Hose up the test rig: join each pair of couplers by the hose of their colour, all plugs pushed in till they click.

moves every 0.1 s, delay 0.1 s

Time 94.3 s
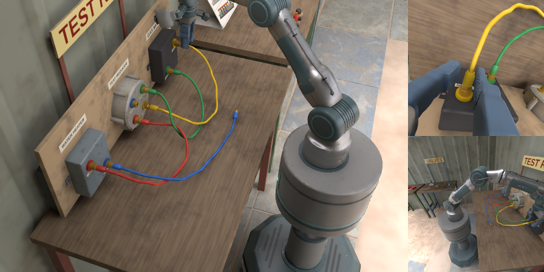C547 R481773625491599493467490406029e554687561

R540490466500518499500
R538502464500525499500
R534512463500529499500
R532516463500529499500
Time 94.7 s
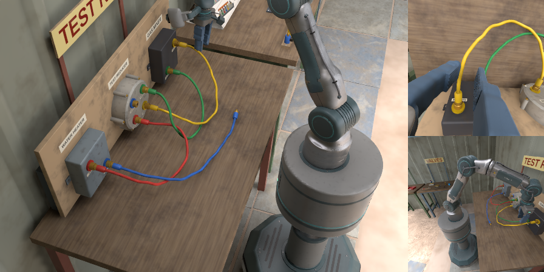C547 R497770611490599496441490420029e568672548

R529519463501529499500
R527522463501529499500
R526525463500529499500
R525526463500529499500
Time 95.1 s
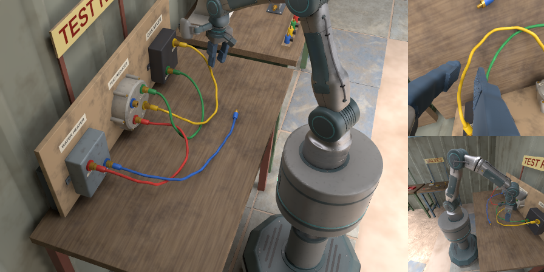C547 R509778596490599501413492452029e576666537

R524527463500529499500
R523528464500529499500
R521530465500528499500
R519531466500526499500
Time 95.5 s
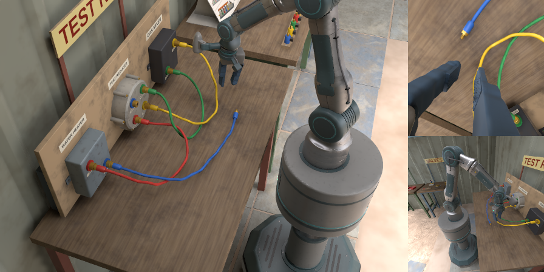C547 R519790581492600505401493492029e579663531

R516529470500520500500
R514527475500513500500
R510522483499507500500
R505516490
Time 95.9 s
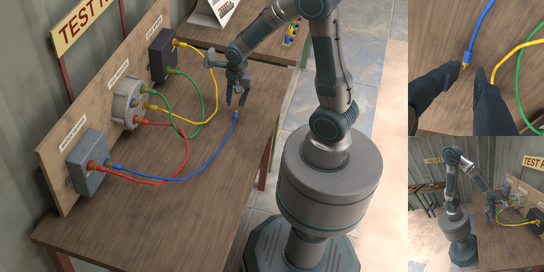C547 R525802569494600507402493518029e577664530

R502508496
R502503498
hold
hold
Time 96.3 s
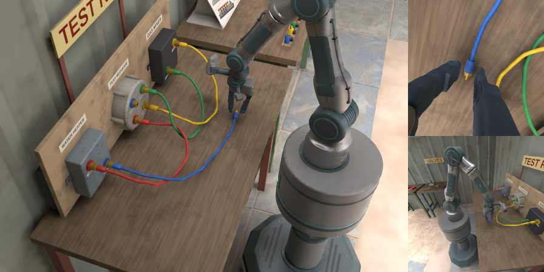C547 R526805568494600506402493519029e576664531

R499507499
R499515499
R499519499501499500500
R499518500
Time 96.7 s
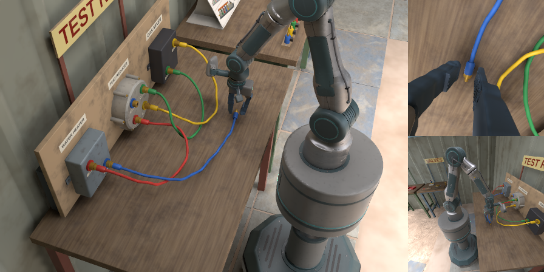C547 R526808567495600506402493519029e572666533

R500515499
R500513499
R500510500
R500507500
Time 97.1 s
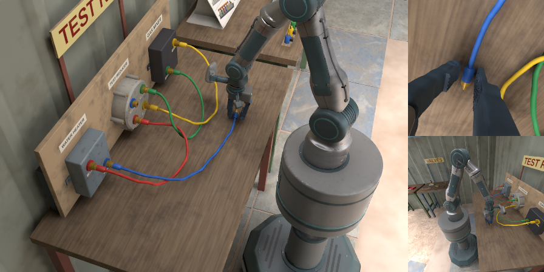C547 R526814567494600507402493518029e568668536

hold
R501504500500500500471
hold
hold
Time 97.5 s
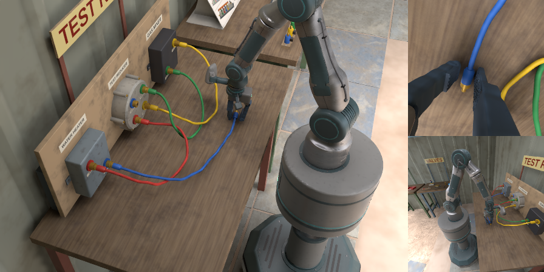C547 R525815567494600507402493518020e567668536

hold
hold
hold
hold
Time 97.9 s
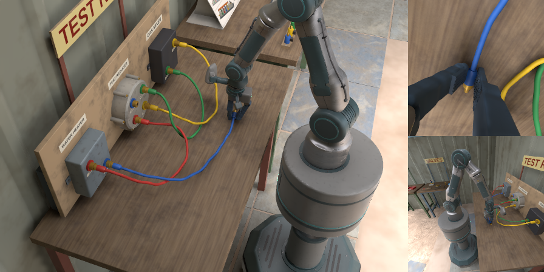C547 R525815567494600506402493518016e568668536

hold
R499493499
R495481496
R486466489500494500500
R476458481500487501500
R469459475500479501500
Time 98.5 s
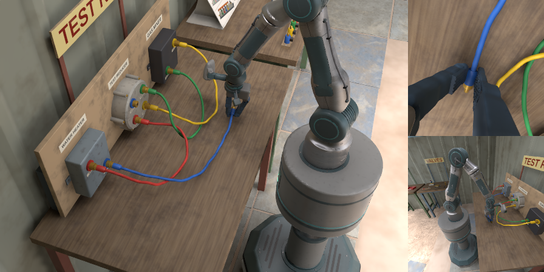C547 R521805565494600507401493512016e575664528

R467464472500473501500
R464468471499470501500
R463470470498470501500
R460473470499469501500
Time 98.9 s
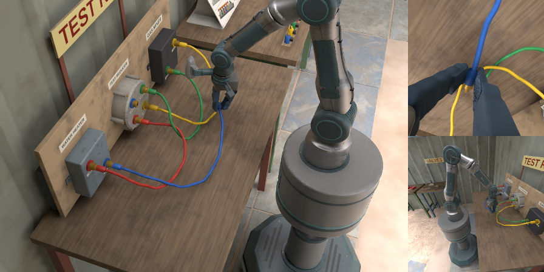C547 R506789553491600504404493474016e577662522

R459475471499469501500
R457478472498469501500
R455481474498470501500
R452485477499470501500
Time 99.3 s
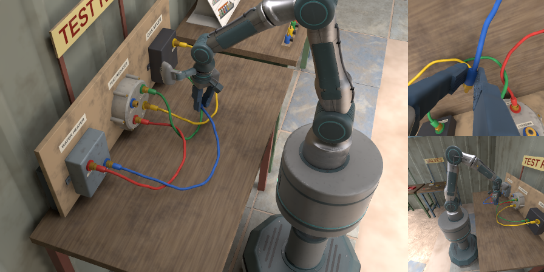C547 R489779541490600499425492434016e571664520

R450489480499470501500
R450494486498473501500
R452498492498478501500
R458502498499486501500
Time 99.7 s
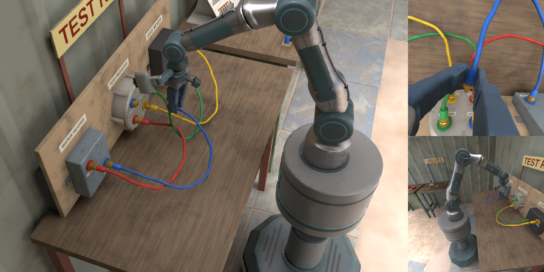C547 R467775534492599494458491410016e555671520

R466505502500494501500
R476505504
R485504505
R494502503500500501500
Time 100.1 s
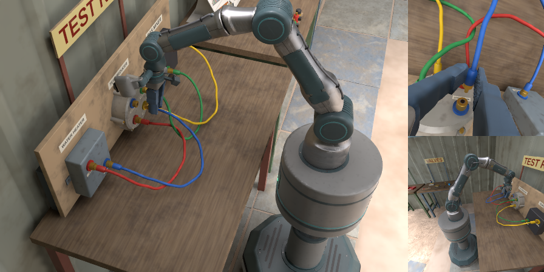C547 R454776535492599492466490406016e546677522

R499501501
hold
hold
hold
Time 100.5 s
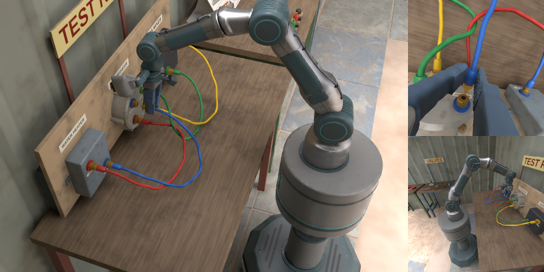C547 R452777535491599492466490406016e545677522

hold
R501501501
hold
R502500501
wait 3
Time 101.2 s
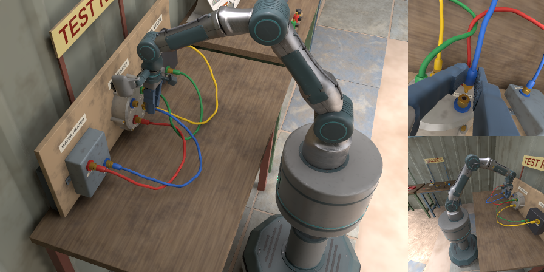C547 R453776535491599492466490406016e546677522

R498501501
R496500502
R494500503499499501500
R494500503
R495500503
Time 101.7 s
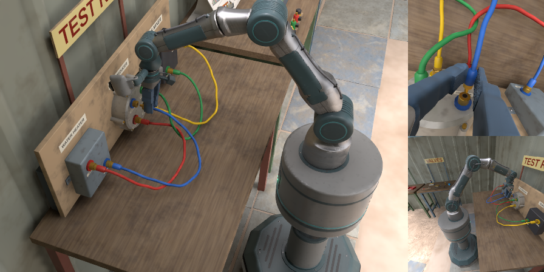C547 R450776536491599492467489406016e544679523

R495500502
R495500502
R495500502
hold
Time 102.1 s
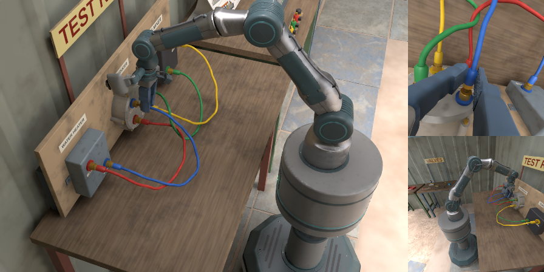C547 R448776537491599491467489406016e542680524

hold
hold
R494500503
R489500505
R486500506
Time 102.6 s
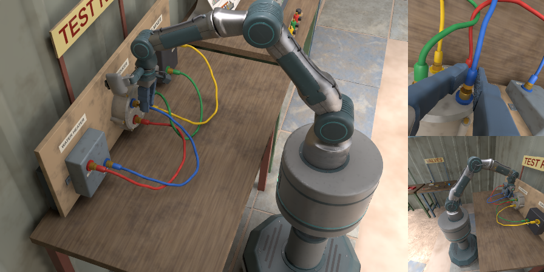C547 R447776537491599491467489406016e540682524

R484500506
R483500507
R486500506
R492501504
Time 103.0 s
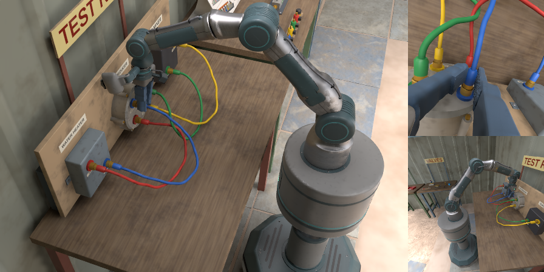C547 R445776538493599491467489406016e537684525

R498501501
R501501500
R502501500
R502500500
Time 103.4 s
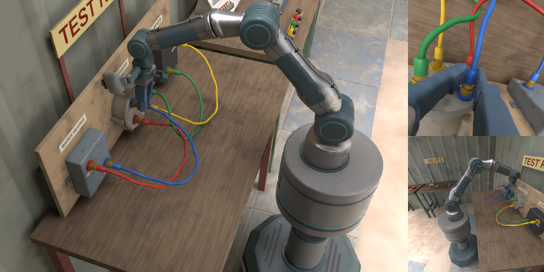C547 R445776538491599491467489406016e539682524

hold
hold
R502500500
R503500500
hold
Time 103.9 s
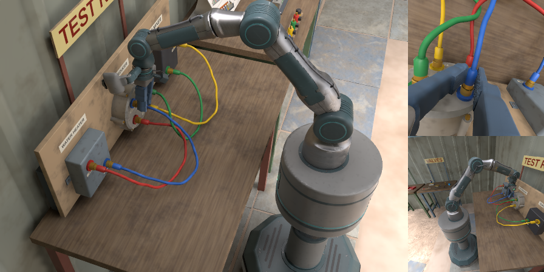C547 R445776538491599491467489406016e540682524

hold
R502500500
hold
hold
hold
R501500500
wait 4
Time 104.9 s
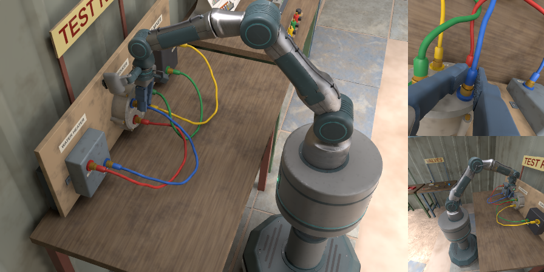C547 R445776538491599491467489406016e540682524

R501500500500500500513
hold
hold
hold
hold
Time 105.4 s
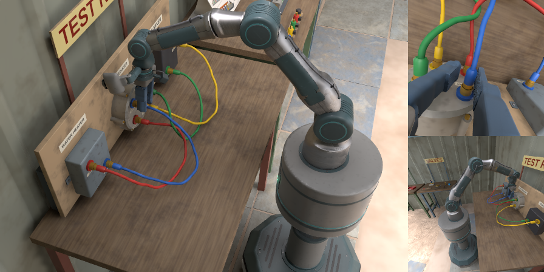C547 R445776538491599491467489406029e540682524

hold
R504496499
R507488496
R517479491
R530474487
R543474485
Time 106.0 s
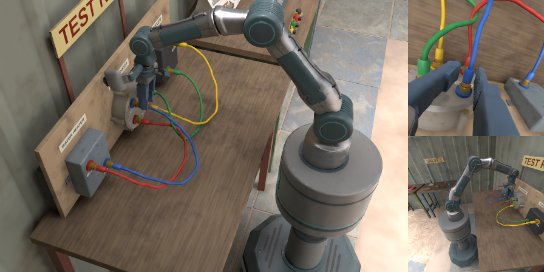C547 R450770535491599492467489406029e548676522

R553480485
R559488485
R561493485500500499500
R561496486500500499540
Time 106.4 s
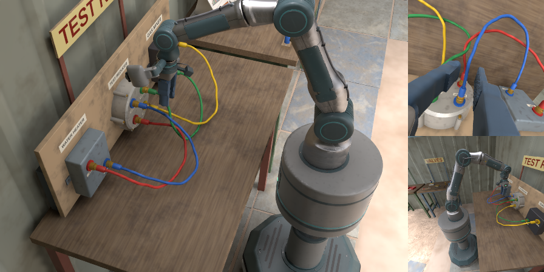C547 R472762529490599492467489406029e570664517

R560498487500500499540
R554500488500500499540
R545501490500500499527
R534501492
